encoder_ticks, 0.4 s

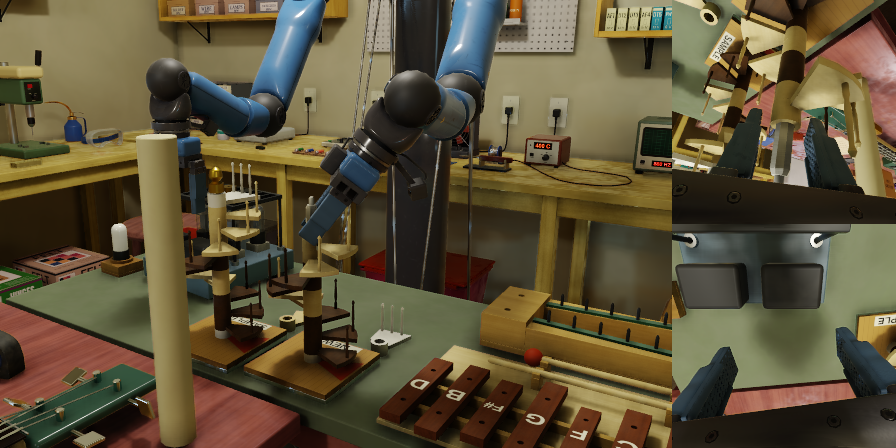R joints -3 32 81 0 -113 3, 610 -188 185, 0 0 -100, 0 100 0, 94. L joints 8 44 57 34 -87 -68, 734 182 218, 28 -53 -80, 88 47 0, 42. Torso joints 743. Camera 1472 629 461, -84 -47 -26, -49 87 0
2014,2412,2968,2048,764,2082,94,2141,2548,2698,2440,1056,1279,42,743

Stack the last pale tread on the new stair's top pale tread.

2014,2411,2969,2048,764,2082,94,2163,2538,2833,2441,953,1352,42,743
